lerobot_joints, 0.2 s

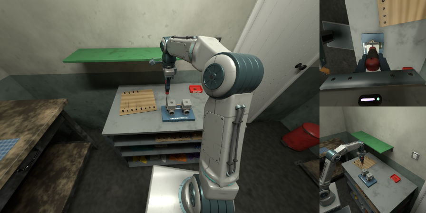R joints -5 24 23 78 -10 79 104, 559 187 289, 0 -1 -100, 97 24 0, 31. Torso joints 510. Camera 3 161 673, 69 9 -72, 13 -99 0
{"j1.pos": -4.8, "j2.pos": 24.4, "j3.pos": 23.2, "j4.pos": 78.4, "j5.pos": -10.1, "j6.pos": 79.4, "j7.pos": 104.4, "grip.pos": 28, "t1.pos": 510.0}

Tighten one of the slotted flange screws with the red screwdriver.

{"j1.pos": -7.4, "j2.pos": 24.1, "j3.pos": 19.0, "j4.pos": 78.5, "j5.pos": -8.2, "j6.pos": 79.2, "j7.pos": 131.9, "grip.pos": 21, "t1.pos": 510.1}
